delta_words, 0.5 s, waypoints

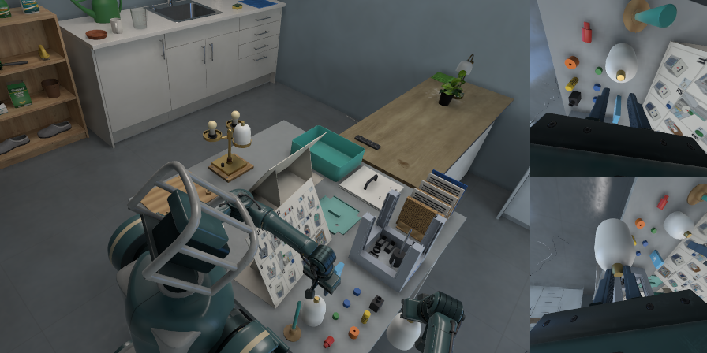R 479 916 546, 8 90 43, -98 -1 20, 18. L 261 1031 701, 17 97 19, -73 0 68, 32. Base. Camera 1193, 5 63 77, 100 -8 0

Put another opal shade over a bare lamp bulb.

R right 0 close 18 L left 5 down 51 near 6 tipaway 0 B500500500
